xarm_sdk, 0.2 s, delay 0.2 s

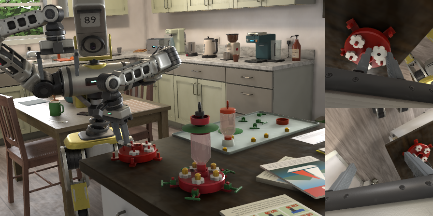R 291 -178 305, 0 0 -100, 0 100 0, 110. L 433 -5 78, -7 19 -98, -93 -38 -1, 34. Base. Camera 1742 -346 486, -91 34 -22, 36 93 -5
right.set_servo_cartesian([291.0, -178.2, 304.5, 180.0, 0.1, 180.0])
right.set_gripper_position(850)
left.set_servo_cartesian([433.1, -4.6, 77.9, -179.5, 11.6, -67.7])
left.set_gripper_position(262)
base.move(0.0, 0.0, 0.0)

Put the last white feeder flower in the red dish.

right.set_servo_cartesian([290.9, -177.9, 304.7, 179.9, 0.1, 180.0])
left.set_servo_cartesian([434.4, -5.5, 74.4, -179.4, 11.4, -67.7])
left.set_gripper_position(231)
